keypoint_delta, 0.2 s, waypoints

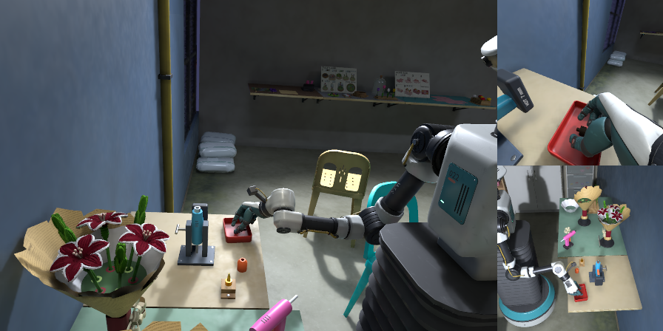R 0 669 1005, -54 83 -14, -25 0 97, 17, tips 15 24 124, 15 70 125, 7 43 72, -10 41 64, -22 39 58. Base. Camera 697, 3 39 92, 100 -7 0

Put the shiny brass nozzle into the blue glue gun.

R502495501500499495498499504t500499500i501501500m500500501r500500501l501500502 B500500500
